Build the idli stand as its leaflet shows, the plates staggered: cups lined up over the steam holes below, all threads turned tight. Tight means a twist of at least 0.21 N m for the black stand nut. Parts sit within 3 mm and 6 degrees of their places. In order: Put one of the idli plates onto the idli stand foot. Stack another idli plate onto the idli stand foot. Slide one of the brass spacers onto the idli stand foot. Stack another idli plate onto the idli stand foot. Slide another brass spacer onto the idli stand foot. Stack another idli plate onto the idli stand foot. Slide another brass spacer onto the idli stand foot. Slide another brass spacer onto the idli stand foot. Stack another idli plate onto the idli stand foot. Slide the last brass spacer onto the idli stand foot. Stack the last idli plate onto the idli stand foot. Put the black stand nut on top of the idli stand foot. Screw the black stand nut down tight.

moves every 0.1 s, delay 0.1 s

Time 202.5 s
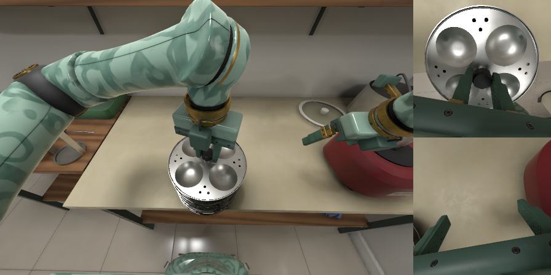C549 R580569311500593537600500500110e635535246 L499564296500600500594500466029e430528308

L500501499500553500500e500501500
L500501499500553500500e500500500
L500501499500553500500e500500500
L501501499500553500500e502502500
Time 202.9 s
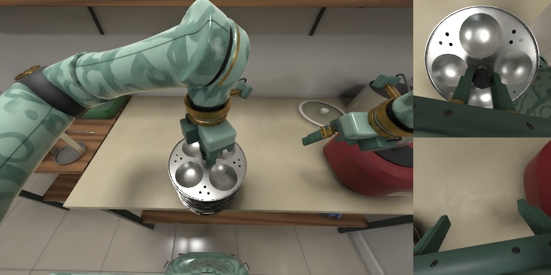C549 R581569311500593537600500500110e635535246 L499564296500600500532500405029e430529308

L501501499500553500500e502504500
L500501499500554499500e501507500
L500501499500553500500
L500500499501553500500
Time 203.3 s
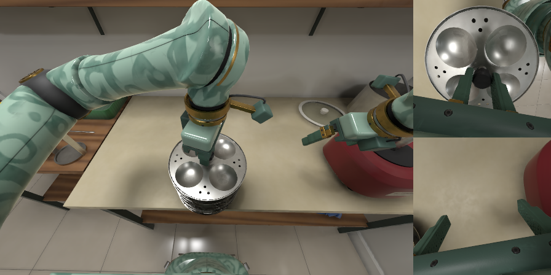C549 R580569311500593537600500500110e635535246 L499564296500600500456500410029e431530308

L500500499500553500500
L501500499500542499500
L501500499500520499500
hold
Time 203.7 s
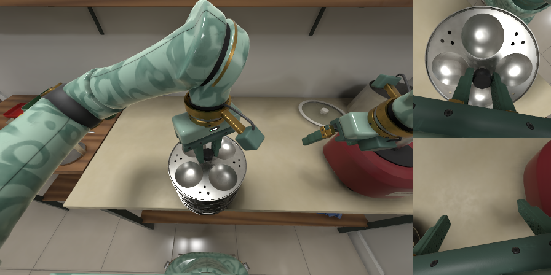C549 R580569311500593537600500500110e635535246 L499564296500600500410500456029e433537308

hold
L500500499500500500513
hold
hold
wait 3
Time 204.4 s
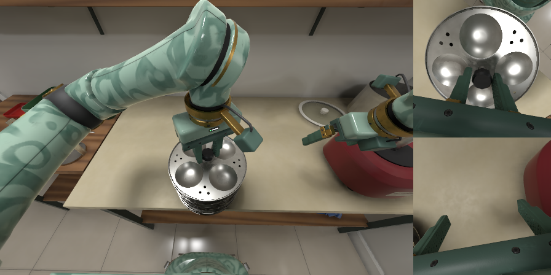C549 R580569311500593537600500500110e635535246 L499564296500600500409500458042e433537308

L500499499500496500500
L500499499500478500500
L500499500500458500500e493488501
L499499500500449500500
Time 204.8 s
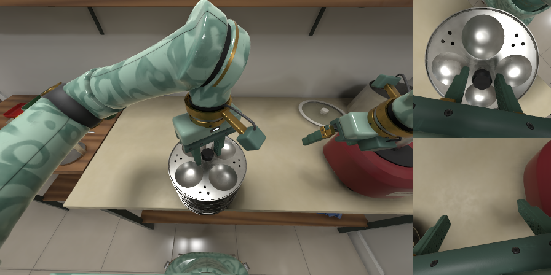C549 R580569311500593537600500500110e635535246 L499564296500600500416500446042e433536308

L499500500500448500500
L500499500500447499500
L500499500500447499500
L500500500500448500500e495478497
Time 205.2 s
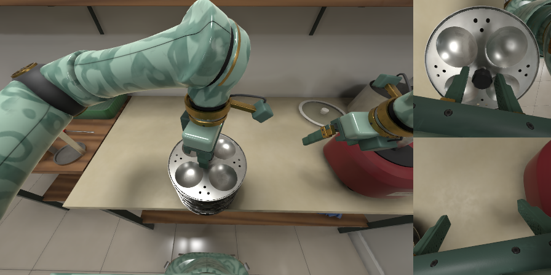C549 R580569311500593537600500500110e635535246 L499564296500600500478500402042e430527307

L500500500500447500500
L500499500500447500500
L499499500500447499500
L499499500500448499500
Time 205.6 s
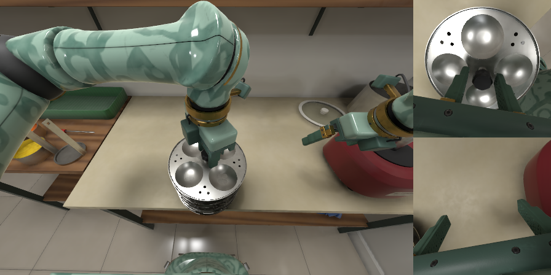C549 R580569311500593537600500500110e635535246 L499564296500600500554500416042e428516306

L500499500500448500500
L500499499499448500500
L500499499499448500500
L500499500500447500500
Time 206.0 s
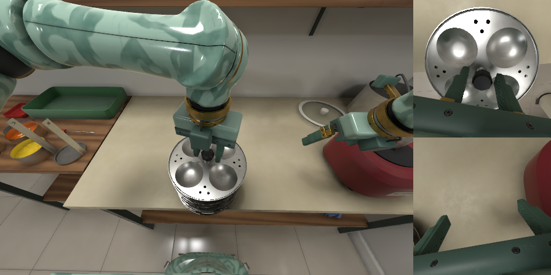C549 R580569311500593537600500500110e635535246 L499564296500600500598500478042e427506303

L500499500500448500500
L500499499500448499500
L500500499500447499500
L499500499500447500500
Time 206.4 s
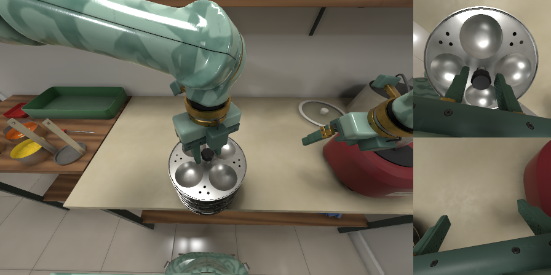C549 R580569311500593537600500500110e635535246 L499564296500600500584500554042e427495298

L500499500499447500500
L500499500499447500500
L500499500500447500500
L500499499500448500500e508481486
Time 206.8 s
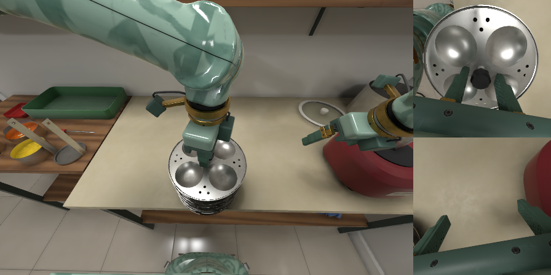C549 R580569311500593537600500500110e635535246 L499564296500600500520500598042e430485292

L500499499500447500500e504490492
L499500500500447500500e501498498
L499500500500447499500e500501500
L500499499500448499500e499500500
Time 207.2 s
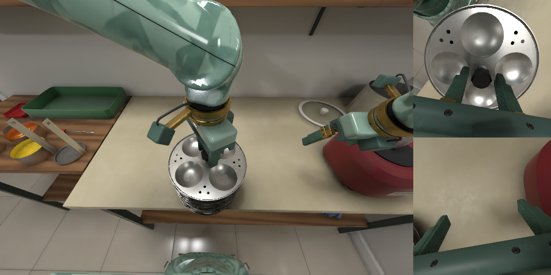C549 R580569311500593537600500500110e635535246 L498564296500600500445500584042e433480288

L500499499499447499500e500500500
L500500499499447500500e500500500
L500500500500447500500e500501501
L500500500500448500500e500501501
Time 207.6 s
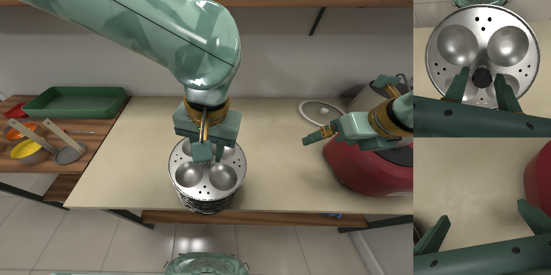C549 R580569311500593537600500500110e635535246 L498564296500600500402500520042e433480288

L500499499500448499500e502495496
L500500499500447499500e504492493
L499500499499451500500
L499500500499470500500
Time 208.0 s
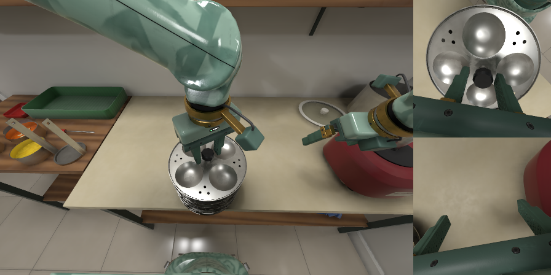C549 R581569311500593537600500500110e635535246 L499564296500600501417501445042e434478287

L500499500500489500500
hold
hold
L500499499
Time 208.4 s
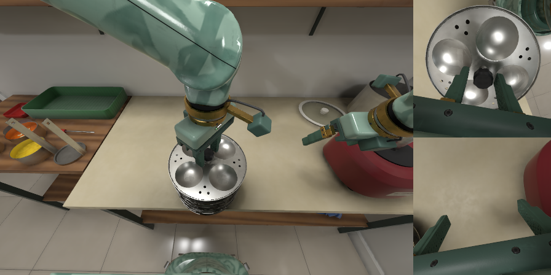C549 R580569311500593537600500500110e635535246 L498564296500600500435500424042e436475284

L500498498500501500460
L500498498500501500460
L500499499500500500471
hold
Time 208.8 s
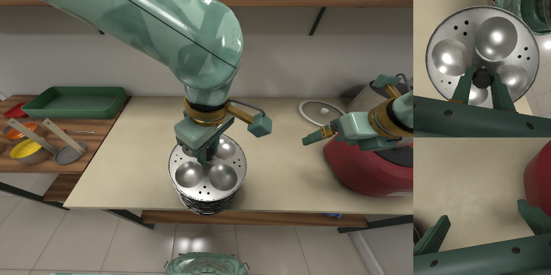C549 R580569311500593537600500500110e635535246 L498564296500600500435500424029e435475284

L500499499500503500500
L500500499500518500500
L500500499500535500500
L500500499500543500500
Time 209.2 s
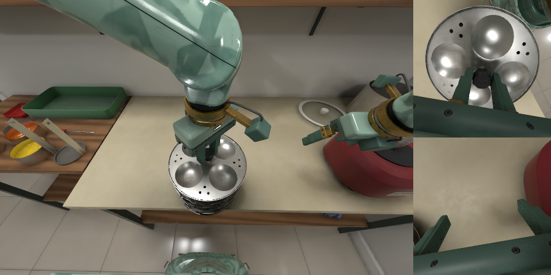C549 R580569311500593537600500500110e635535246 L498564296500600500422500437029e434477285

L500501499500545500500
L500501499500545500500
L500501499500545500500
L500501499500545500500
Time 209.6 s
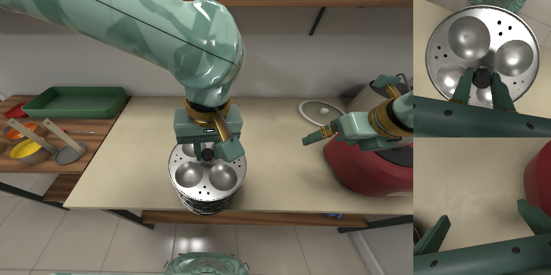C549 R580569311500593537600500500110e635535246 L498564296500600500400500499029e430485292

L500501499500545500500
L500501499500545500500
L500501499500545500500
L500501499500545500500e495525512
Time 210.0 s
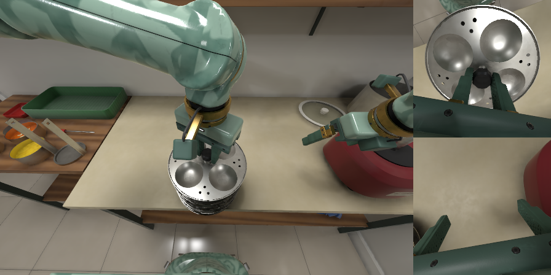C549 R580569311500593537600500500110e635535246 L499564296500600500420500561029e428494298

L500501499500545500500
L499502499500545500500
L499502499500545500500
L499502500500545500500e500524508
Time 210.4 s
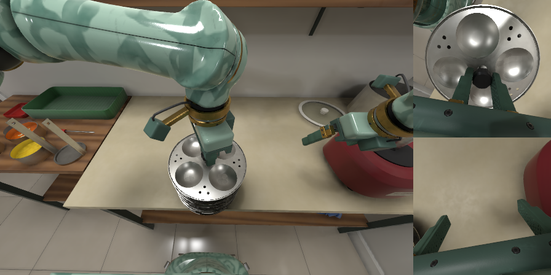C549 R580569311500593537600500500110e635535246 L499564296500600500467500594029e427504302

L499502500500545500500
L499502500500544500500
L500503500501544500500e503524506
L499503500501545501500
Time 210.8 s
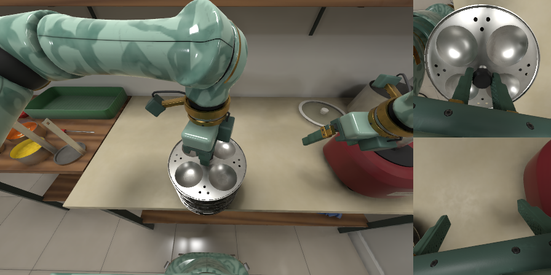C549 R580569311500593537600500500110e635535246 L499564296501600500532500595029e427512305

L499504500501545500500
L499505500500545500500e505527504
L500506500500545500500e505529504
L500507500500545500500e506527503
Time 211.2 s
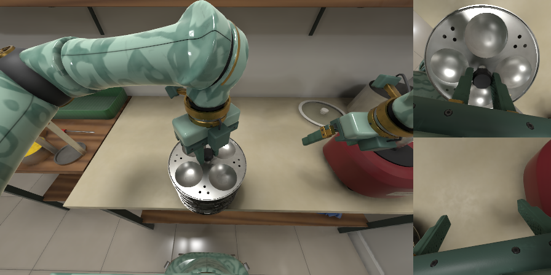C549 R580569311500593537600500500110e635535246 L499564296500600500588500548029e428522307

L500507500501545500500e506526502
L500507501501545500500e504519501
L500506500500545500500e501511500
L500506500500545500500e500507500
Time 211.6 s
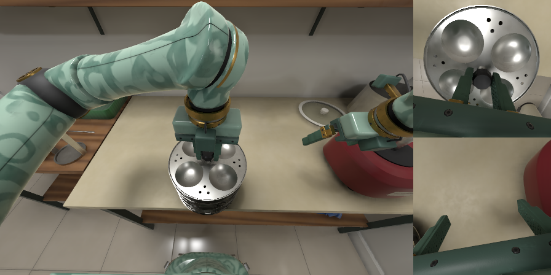C549 R580569311500593537600500500110e635535246 L499564296501600500599500483029e430530308

L500506500500545500500e500506500
L500506500500545500500e500505500
L500506500500545501500e500504500
L500506500500545501500e501504500
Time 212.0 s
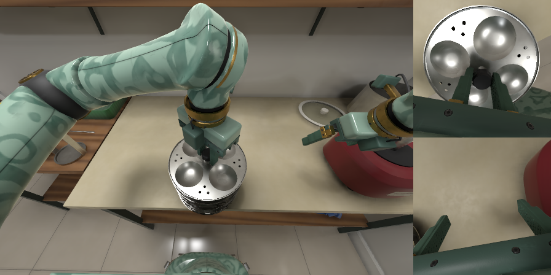C549 R581569311500593537600500500110e635535246 L499565296501600500567500426029e430530308

L500505500500544500500e500504500
L500505500500539500500e500504500
L500505500500533500500e499502500
L500505500500526500500e500504500
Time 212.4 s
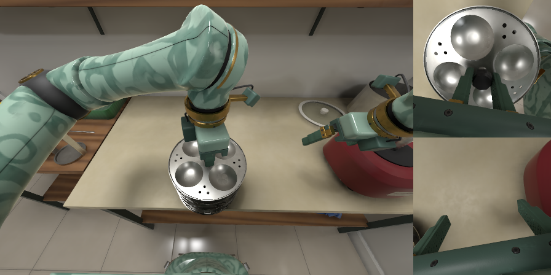C549 R580569311500593537600500500110e635535246 L499565296500600500520500402029e430530308

L500504500500520500500
L500504500500511500500
hold
hold
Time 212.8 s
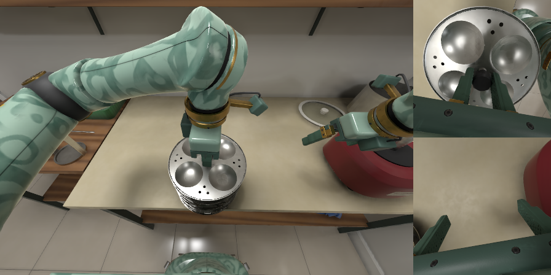C549 R580569311500593537600500500110e635535246 L499565296501600500491500400028e430531308

L499504500500516500500e500502500
L499505500501530500500e500502500
L499506500501535501500e501506500
L499507500500536501500e503513500
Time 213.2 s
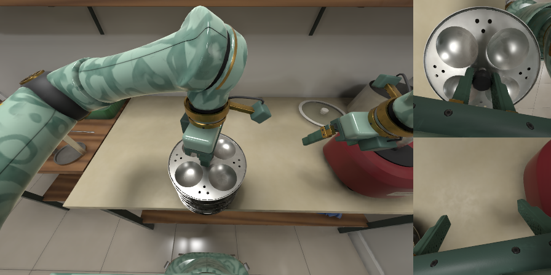C549 R580569311500593537600500500110e635535246 L499565296501600500464501407028e430531308

L500507500500536501500
L500507500500536500500
L500505500500537500500
L500505499500534501500
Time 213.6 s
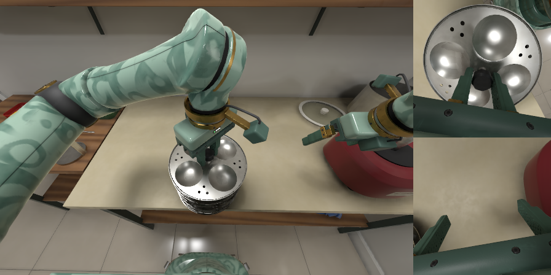C549 R581569311500593537600500500110e635535246 L499566296501600501423501436030e432535308

L500505498500522501500
L500505497500509501500
hold
L500505497499501501500
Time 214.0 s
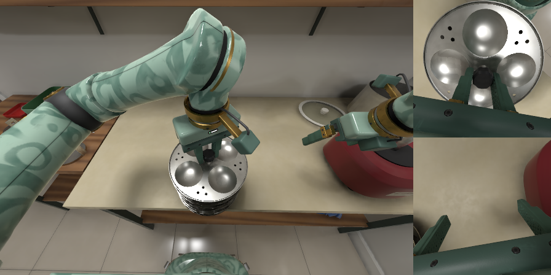C549 R580569311500593537600500500110e635535246 L499566296501600501409501459029e433539307

L500504497
L501499496
L502494495499500501513
L502493496
hold
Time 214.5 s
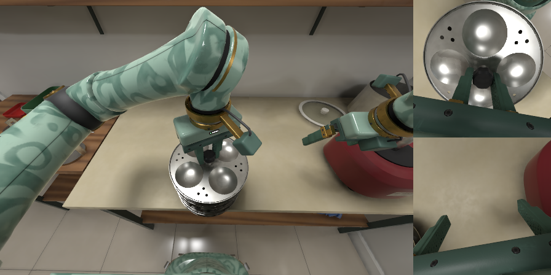C549 R580569311500593537600500500110e635535246 L499565295501600500409501459039e433537307

L500499499500500500500
L499500500500496500500
L499500499500477500500
L500499499500456500500e494485500
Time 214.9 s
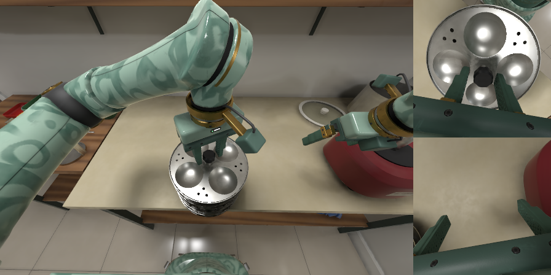C549 R580569311500593537600500500110e635535246 L500564295500600500409500458042e434536308

L500499500500447500500
L500499500500445500500
L500500500500444499500
L500499499500444499500
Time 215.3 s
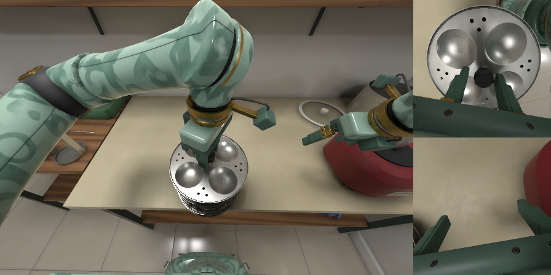C549 R580569311500593537600500500110e635535246 L499564295500600500460500408042e431528308

L499499499499445500500e493478497
L500499499499449500500
L500500500500467500500
hold
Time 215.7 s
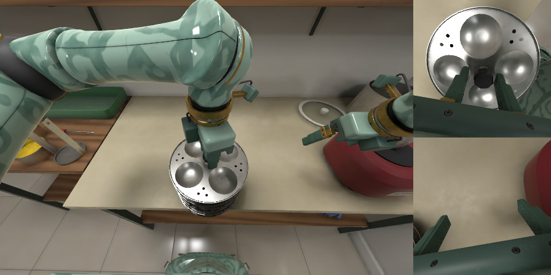C549 R580569311500593537600500500110e635535246 L499564295500600500540500408042e428517306

hold
hold
L500500498500493500500
L500501497500487500460
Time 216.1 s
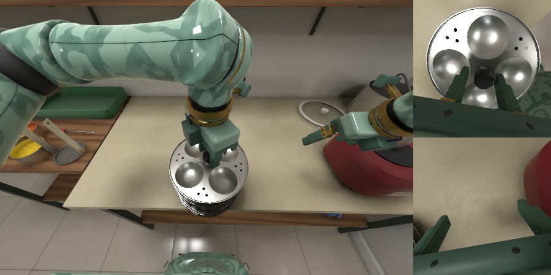C549 R580569311500593537600500500110e635535246 L499564295500600500549500413042e428516306

L500501497500491500460
L500500499500497500462
hold
L500500499500501499500
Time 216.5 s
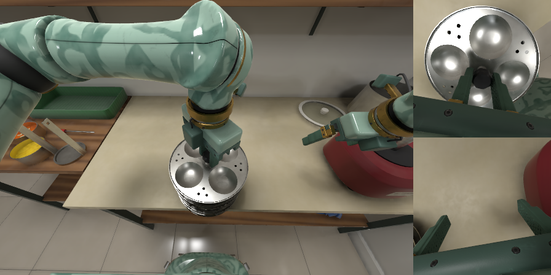C549 R580569311500593537600500500110e635535246 L499564295500600500559500419029e428514305

L500501499500507499500
L500503499500514500500
L500504499500518500500
L500505499500519500500
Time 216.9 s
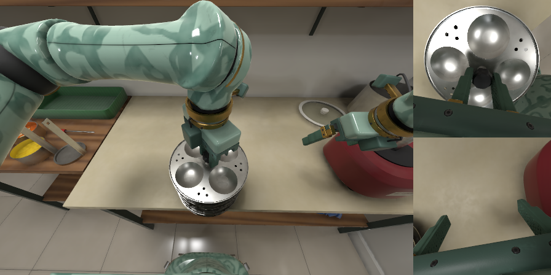C549 R581569311500593537600500500110e635535246 L499564295500600500551500414030e428516306

L500505499500519500500
L500505499500519501500
L500504499500519501500
L500504499500519500500
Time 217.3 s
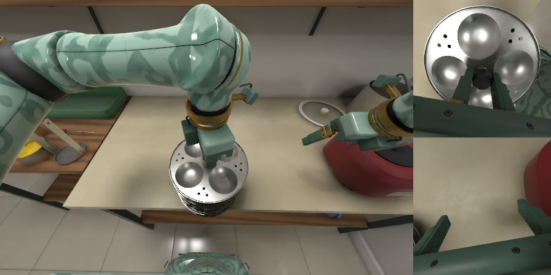C549 R581569311500593537600500500110e635535246 L499565295501600501530500405029e429519306

L500504499500520500500
L499504499500519500500
L499504500500519500500
L500504500500518501500
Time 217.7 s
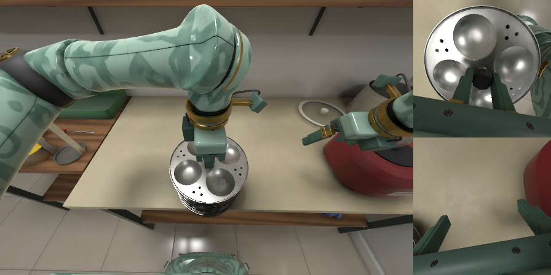C549 R580569311500593537600500500110e635535246 L499565295501600500501500400028e429523307

L500504500500512501500
L500504500500506500500
hold
hold
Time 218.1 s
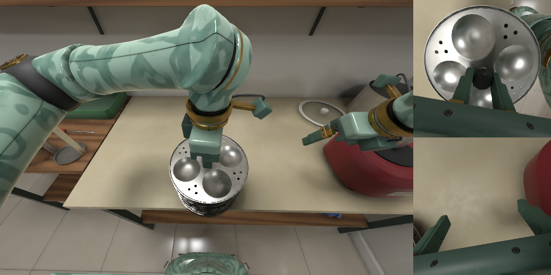C549 R580569311500593537600500500110e635535246 L499565295500600500486500401028e430525307

L499502499500493501500
L499501499500485500500
L500500500500480500500
L500499500500480500500
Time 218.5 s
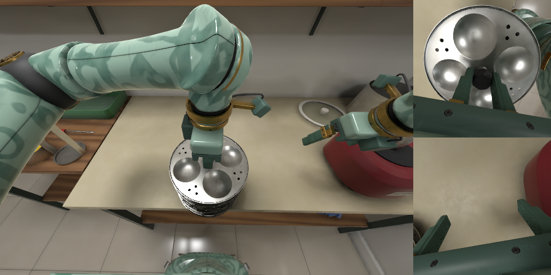C549 R580569311500593537600500500110e635535246 L499565294500600500495500400028e429523307

L500499500500480500500
L499499500500480500500
L499499499500480500500
L500499499500480500500
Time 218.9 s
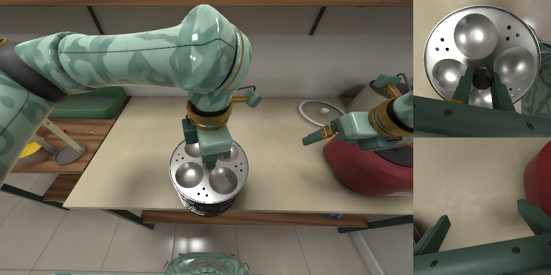C549 R580569311500593537600500500110e635535246 L499565295500600500525500403028e428519306

L500499500500481500500
L500499500500482500500
L500499500500489500500
L500499499500496500500
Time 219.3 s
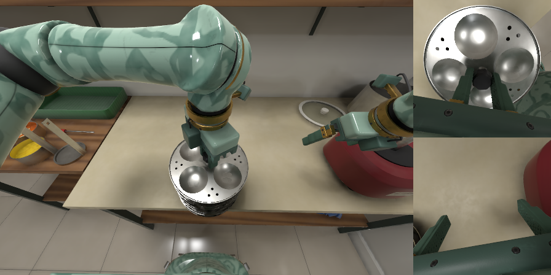C549 R580569311500593537600500500110e635535246 L499565294500600500551500414028e428515306

hold
hold
L500499499500499500511
hold
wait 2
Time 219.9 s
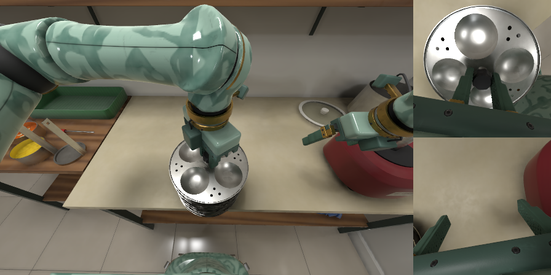C549 R580569311500593537600500500110e635535246 L499565294500600501554500416028e428514305

hold
hold
hold
hold
L499499500500497500500
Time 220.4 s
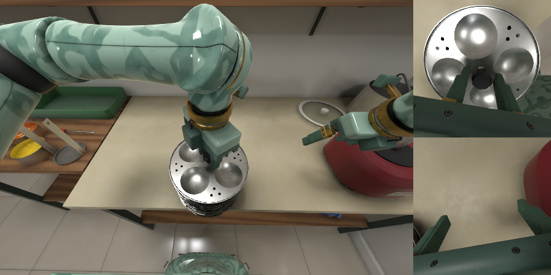C549 R580569311500593537600500500110e635535246 L499565294500600500555500416039e428514305

L500499500500491500500
L500498500500487500500
L500498500500485500500e500496499
L500499500500488500500
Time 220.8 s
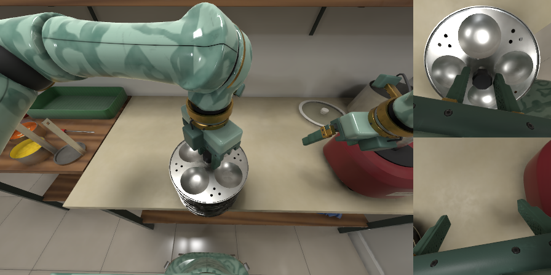C549 R580569311500593537600500500110e635535246 L499564295500600500564500423039e428512305

hold
L500500499500498500500
hold
L500499499500500500461
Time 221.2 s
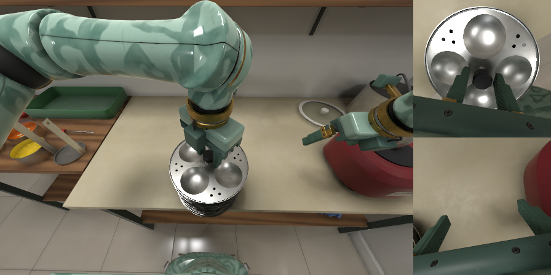C549 R580569311500593537600500500110e635535246 L499564295500600500572500431039e428512305

L500499500
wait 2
L500501500
L500504500
L500506500500505500500
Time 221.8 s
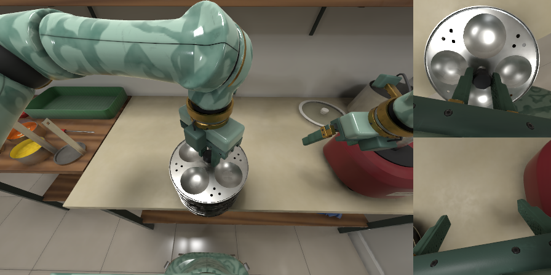C549 R580569311500593537600500500110e635535246 L499564295500600500572500431029e428512305

L500507500500512500500
L500506500500517500500
L500505500500519500500
L499504499500518500500
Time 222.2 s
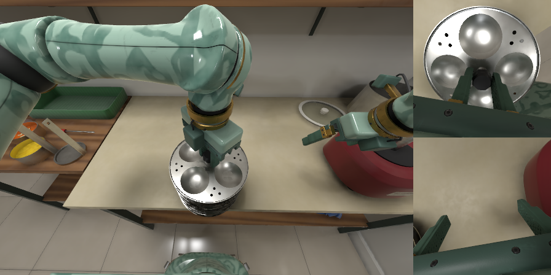C549 R580569311500593537600500500110e635535246 L500565295500600501561500421029e428514306

L499504499500516500500
L499504499500513501500
L500503500499507501500
hold
